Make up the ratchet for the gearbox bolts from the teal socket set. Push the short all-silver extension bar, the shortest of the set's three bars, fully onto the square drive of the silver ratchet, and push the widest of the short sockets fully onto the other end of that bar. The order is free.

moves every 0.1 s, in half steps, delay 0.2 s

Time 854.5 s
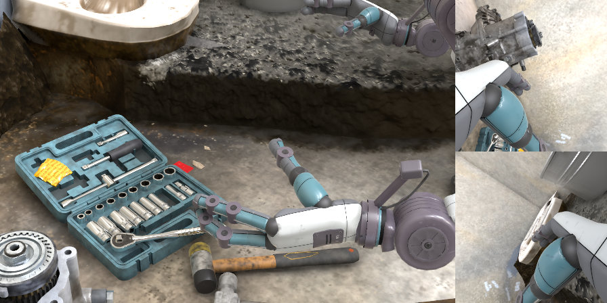C536 R560643585409496459459496591119t521486652i530630654m506630655e701575582 L510633421430487571571476566119t521513652i530370654m506370654e674599395

hold
Ri499500500m500498500
Ri497500500m500476498
Ri494500500m501446482
Ri493500499m502433454
Rm502450448
Rm502477462
Rm501494484
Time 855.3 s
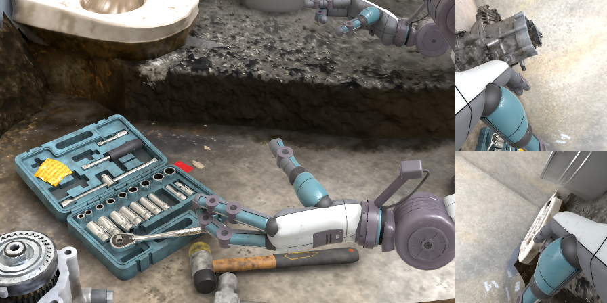C536 R560643585409496459459496591090t521486652i523627654m507566624e701575582 L510633421430487571571476566119t521513652i530370654m506370654e674599395

Rm501498492
Rm500500494
hold
R496502499
R488508496501500498500
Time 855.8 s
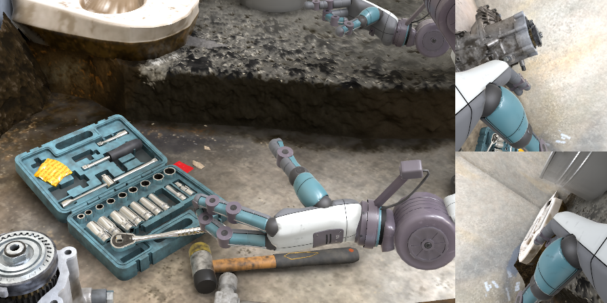C536 R560643585409496459459496591083t521486652i522625654m509554594e701575582 L510633421430487571571476566119t521513652i530370654m506370654e674599395

R482512493504498495500
R478516489505498494500
R469520488505496494500
R460524483506496492500
R454528480510496490500e472526500
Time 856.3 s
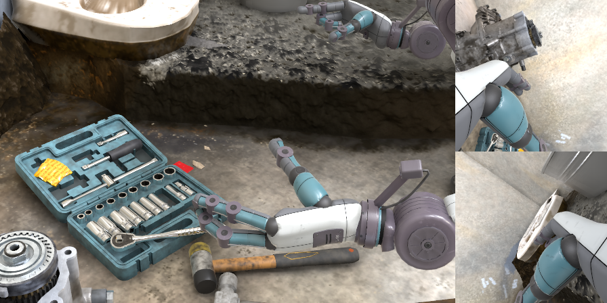C536 R555646583409499457458495590083t521486652i522625654m508555593e699578582 L510633421430487571571476566119t521513652i530370654m506370654e674599395

R449530477512494489500
R443534474512494489500
R436536471513492487500
R431536467514490486500e453538500
R425536465516490487500e449538502
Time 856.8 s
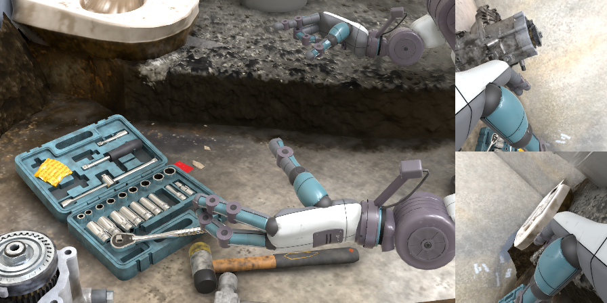C536 R541655577412511453452491588083t521486652i522625654m508555593e691586581 L510633421430487571571476566119t521513652i530370654m506370654e674598395

R422538462517488485500e444540496
R418536459518486484500e440540495
R415534456520486485500e435538494
R412532456523484485500e431538493
R411530454523482485500e428538493
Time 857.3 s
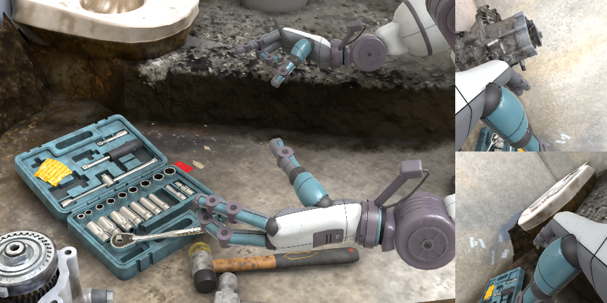C536 R520666566420529447441485580083t521486652i522625654m508555593e676597581 L510633421430487571571476566119t521513652i530370654m506370654e674599395

R410526452523480485500e424536492
R408522451524480486500e419534491
R407516450527478486500e415530493
R410514449527476486500
R410508452526476487500
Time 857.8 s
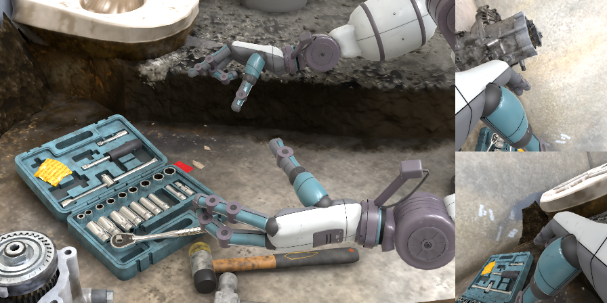C536 R496674553435550443426478564083t521486652i522625654m508555593e654607580 L510633421430487571571476566119t521513652i530370654m506370654e674599395

R411504454527474489500
R413496455529474490500e407516491
R416492457528474492500e409512485
R420488458528472492500e408508487
R427488463529470490500e408504492
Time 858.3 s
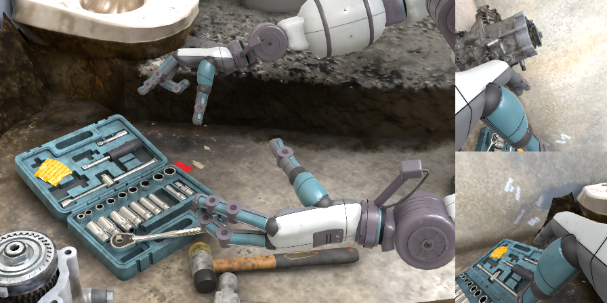C536 R472677540455570445411473538083t521486652i522625654m508555593e629613579 L510633421430487571571476566119t521513652i530370654m506370654e674599395

R433488468529468490500e409498495
R443492472529466490500e410492499
R452496476529464490500e412488503
R461498481529462490500e415484506
R466496488527462489500e418482508
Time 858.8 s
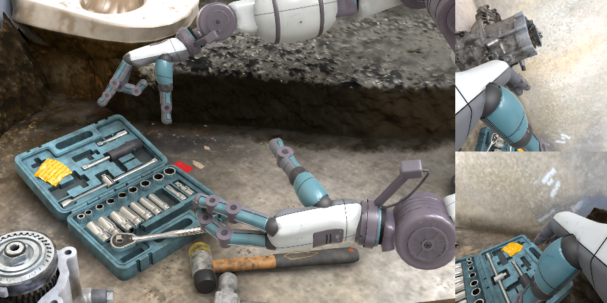C536 R455675531477587456403476503083t521486652i522625654m508555593e604613577 L510633421430487571571476566119t521513652i530370654m506370654e674599395

R471492494524462489500e421478508
R477488497523462491500e427476507
R479484501519462492500e432476507
R482482503516464493500e435476507
R484482507516468493500e441474506
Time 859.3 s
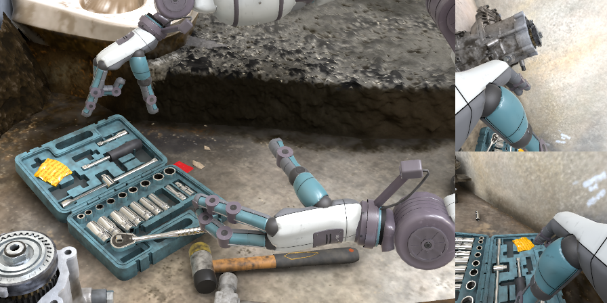C536 R448674529498597474408489464083t521486652i522625654m508555593e583608579 L510633421430487571571476566119t521513652i530370654m506370654e674598395

R485478509515470494500e447474505
R488478508512472494500e452476505
R488480508509474495500e458478504
R490480510508478496500e461480504
R492482509507480495500e469482503
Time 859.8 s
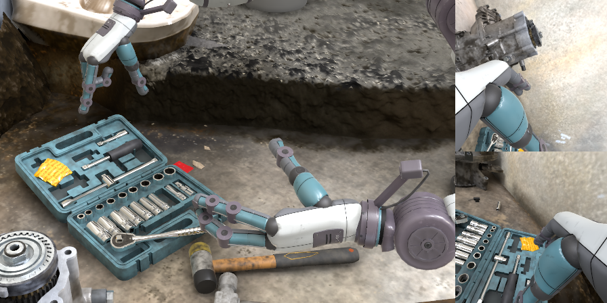C536 R445669532509599488422500438083t521486652i522625654m508555593e568601580 L510633421430487571571476566119t521513652i530370654m506370654e674598395

R494484508505484497500
R495486506504488498500
R496490505504492498500
R497494503501494498500
hold
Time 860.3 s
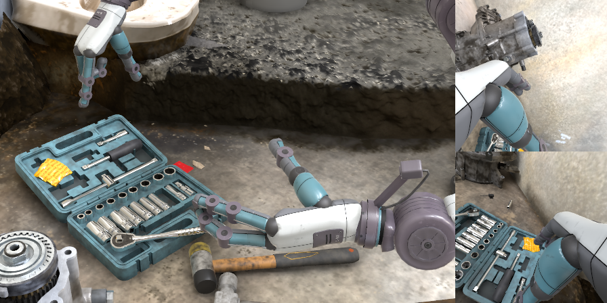C536 R443665534513599495433505426083t521486652i522625654m508555593e560597582 L510633421430487571571476566119t521513652i530370654m506370654e674599395

hold
R500502500i499500500
R497518503t500503501i499496500
R493538505t500507501i500493500
R493552505t500510501i500490500
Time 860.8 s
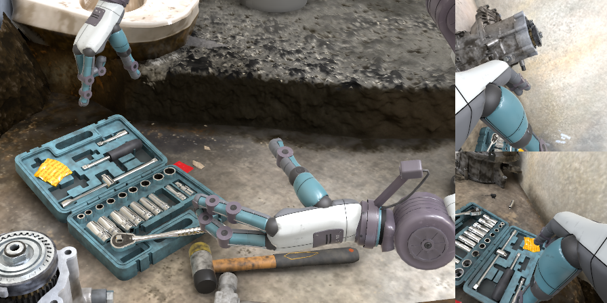C536 R443664535513599496434506425083t521486652i522625654m508555593e559596582 L510633421430487571571476566119t521513652i530370654m506370654e674599395

R492556506t500511501i500490500
R491556508502500501500t500510500i500494500
R492554506t500510500i500495500
R495546506t500510501i501489501m500500498
R495534506t500499500i500498500m500500499
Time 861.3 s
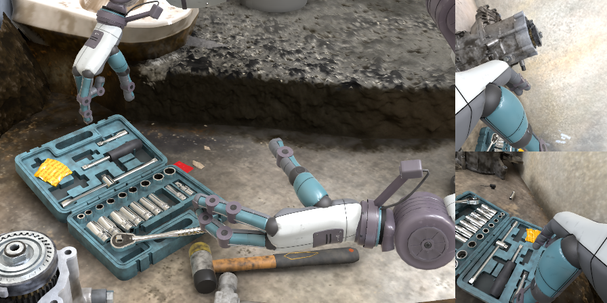C536 R441679536514599496434506425062t522501653i522612655m508555593e555595577 L510633421430487571571476566119t521513652i530370654m506370654e674599395

R496516502t500501500
Rt500506500i500496500
Rt500520499i501482499m500500497
Rt500499500i500502500m500500501
R500504500t500495500
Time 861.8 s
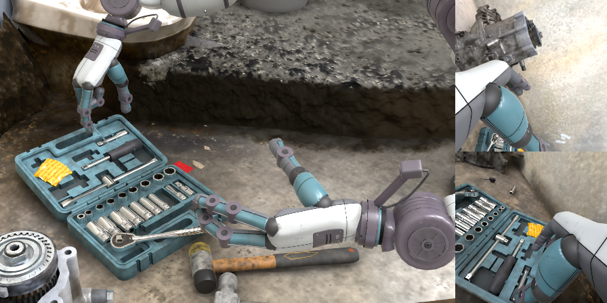C536 R440685537513599496434506425051t522509654i522605655m508555592e552595574 L510633421430487571571476566119t521513652i530370654m506370654e674599395

R501516498501500498500t500490500
R501530496
R501538493501498498500
R499538494504498498500
R498534496
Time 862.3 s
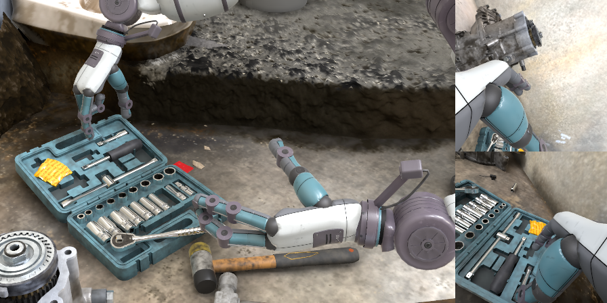C536 R440689537514599497434507425054t522507654i522609655m508555593e551594572 L510633421430487571571476566119t521513652i530370654m506370654e674599395

R497530500
R499520502
hold
hold
hold
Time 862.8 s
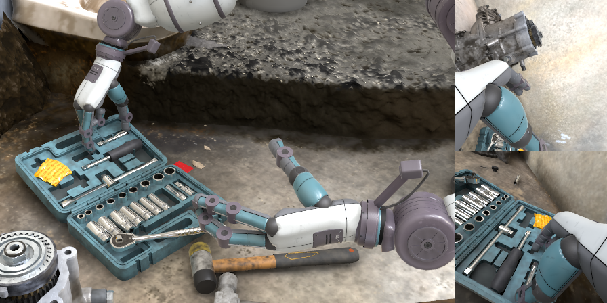C536 R440697536515599499435509425054t522507654i522609655m508555593e546592567 L510633421430487571571476566119t521513652i530370654m506370654e674599395

R500504503
R499504502499500502500
hold
R500502500
hold
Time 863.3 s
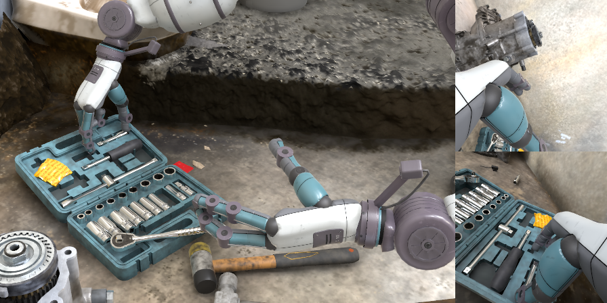C536 R440697536514599498435508424054t522507654i522609655m508555593e546592567 L510633421430487571571476566119t521513652i530370654m506370654e674599395

hold
hold
R500502500
hold
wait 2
R500502500
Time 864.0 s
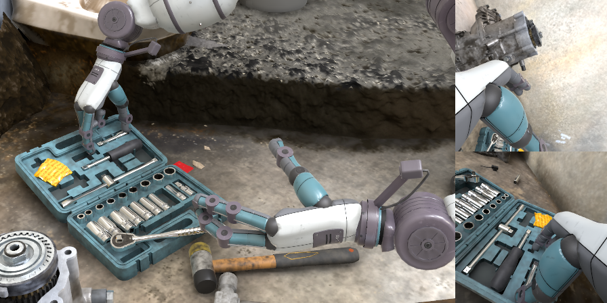C536 R440698536514599498435508424054t522507654i522609655m508555593e546592566 L510633421430487571571476566119t521513652i530370654m506370654e674599395

hold
R500502500
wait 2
R500502500
R500504500
hold
Ri500499500
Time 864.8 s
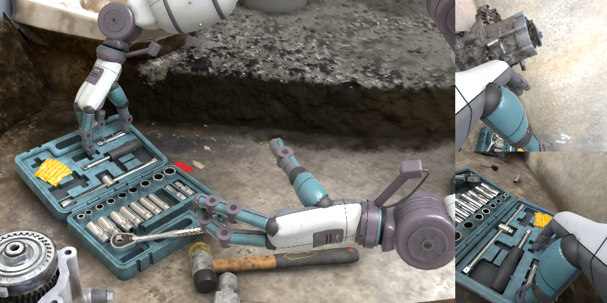C536 R440698536514599498435508424054t522507654i522609655m508555593e545592566 L510633421430487571571476566119t521513652i530370654m506370654e674599395

Ri499499500
hold
hold
R499502502
R499504502
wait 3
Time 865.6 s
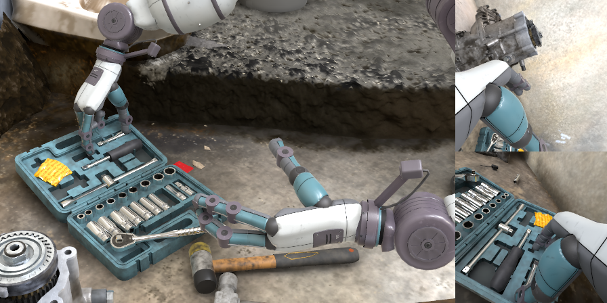C536 R439699536514599498435508424055t522507654i521610655m508555593e545591566 L510633421430487571571476566119t521513652i530370654m506370654e674599395

Rt499504500i501500500
Rt499507500
Rt499511500
Rt499501500i500497500m500500499
Rt499504500i500491501m500500497
Ri500490501m500499496
Rt500507499i501490500m500500496
Rt500508500i501490500m500500496
Rt500509500i501489500m500500496
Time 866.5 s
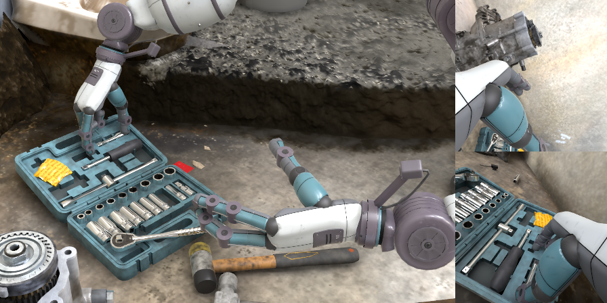C536 R439698536514599498435508425051t522510654i521608655m508555591e544591566 L510633421430487571571476566119t521513652i530370654m506370654e674599395

Rt500511500i501487500m500500496
Rt500512500i501486500m500500496
Rt500513499i501485499m500500496
Rt500514499i501484500m501500496
Rm501500497
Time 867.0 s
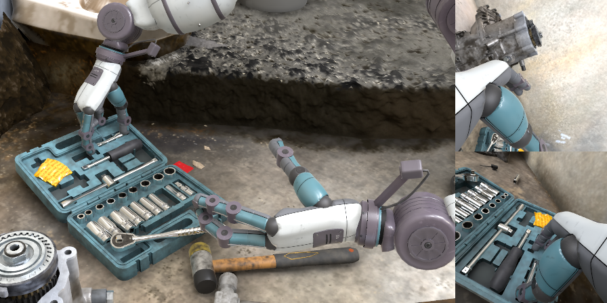C536 R439698536514599498435508425049t522512654i522608655m508555584e544591566 L510633421430487571571476566119t521513652i530370654m506370654e674599395

Ri501484500m500501497
hold
hold
hold
hold
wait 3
